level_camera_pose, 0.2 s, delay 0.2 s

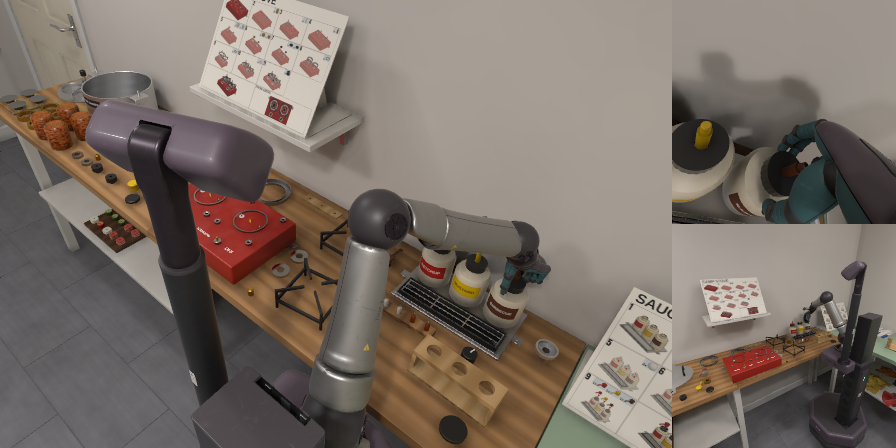R 471 813 753, -2 100 -1, 80 2 60, 58, tips 15 10 124, 24 83 126, 6 83 125, -10 40 60, -22 40 54. Base. Camera 942, 3 65 76, 100 -5 0
R618703438498600499580502560058t500500500i500500500m500500500r500500500l500500500 B500500500

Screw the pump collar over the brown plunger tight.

R618702439500600500491500600058t500501500m500501500r500500503l501499505
